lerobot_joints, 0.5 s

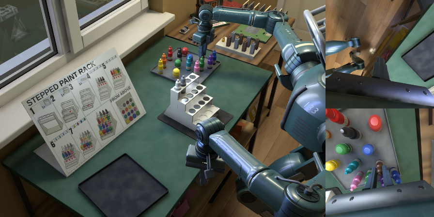R joints 115 92 -112 81 89 -92 29, 350 -617 827, 1 0 -100, -65 -76 -1, 16. L joints 113 42 -107 108 -74 84 -43, 429 163 883, 0 0 -100, 96 -27 0, 0. Torso joints 252. Base. Camera 564 838 1766, -1 -75 -66, -100 2 0
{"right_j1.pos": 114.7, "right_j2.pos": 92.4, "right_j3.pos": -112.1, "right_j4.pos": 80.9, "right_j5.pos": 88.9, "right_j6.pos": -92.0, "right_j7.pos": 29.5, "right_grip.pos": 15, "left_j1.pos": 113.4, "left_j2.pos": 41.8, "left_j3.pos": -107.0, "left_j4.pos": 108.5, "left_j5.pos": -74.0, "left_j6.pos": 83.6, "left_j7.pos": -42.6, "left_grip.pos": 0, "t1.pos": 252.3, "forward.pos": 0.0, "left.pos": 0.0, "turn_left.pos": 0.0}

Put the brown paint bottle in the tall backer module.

{"right_j1.pos": 117.7, "right_j2.pos": 91.2, "right_j3.pos": -105.5, "right_j4.pos": 81.6, "right_j5.pos": 87.9, "right_j6.pos": -101.4, "right_j7.pos": 31.1, "right_grip.pos": 0, "left_j1.pos": 113.3, "left_j2.pos": 41.9, "left_j3.pos": -107.0, "left_j4.pos": 108.5, "left_j5.pos": -74.0, "left_j6.pos": 83.6, "left_j7.pos": -42.7, "left_grip.pos": 0, "t1.pos": 252.3, "forward.pos": -0.1, "left.pos": -0.1, "turn_left.pos": 0.0}
